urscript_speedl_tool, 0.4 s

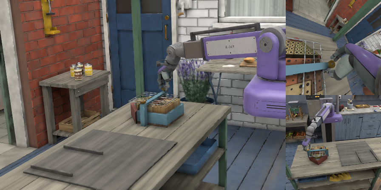R 82 546 2005, 1 100 0, -40 1 92, 34, tips 15 23 122, 24 72 123, 6 72 122, -9 31 78, -18 33 69. Base. Camera 674, -1 28 96, 100 5 0

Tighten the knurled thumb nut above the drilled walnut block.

speedl(in_tool([0.001, 0.001, -0.001, 0.00, 0.00, -1.94]), a=5)
rq_move(162)
set_thumb([0.000, 0.000, 0.000])
set_index([0.000, 0.000, 0.000])
set_middle([0.000, 0.000, 0.000])
set_ring([0.000, 0.000, 0.000])
set_little([0.000, 0.000, 0.000])
set_base([0.000, 0.000, 0.000])
